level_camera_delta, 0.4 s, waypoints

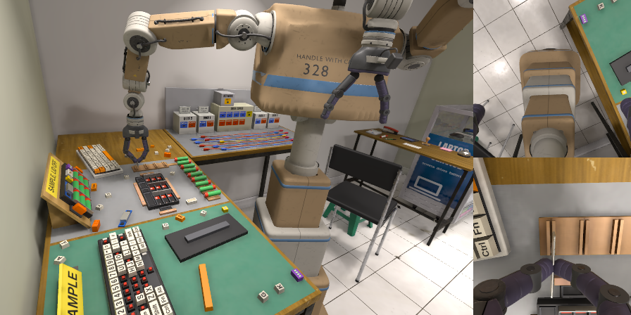R -358 429 915, -1 100 0, 88 1 47, 0, tips 0 -6 145, 0 7 146. L 293 102 578, 0 100 0, -99 0 -10, 126, tips 0 75 146, 0 -74 147. Base. Camera 482, 4 38 92, 99 -11 0

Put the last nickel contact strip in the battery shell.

R560500420500560499501t500509496i500487493 L500501500500500500500 B500500501
